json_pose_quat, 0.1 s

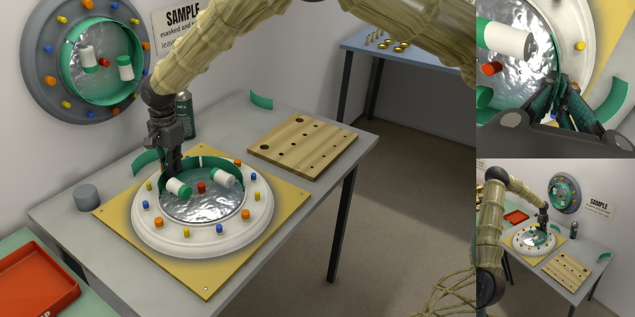R 852 -306 63, -1 0 -100, 83 -56 -1, 4. Base. Camera 577 495 691, 9 -80 -59, -100 -9 -3
{"arm": {"position": [0.852, -0.306, 0.063], "rotation": [0.004, -0.884, -0.468, 0.003], "gripper": 0.004}, "base": [0.000, 0.000, 0.000]}

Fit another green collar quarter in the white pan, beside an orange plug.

{"arm": {"position": [0.852, -0.306, 0.062], "gripper": 0.016}}
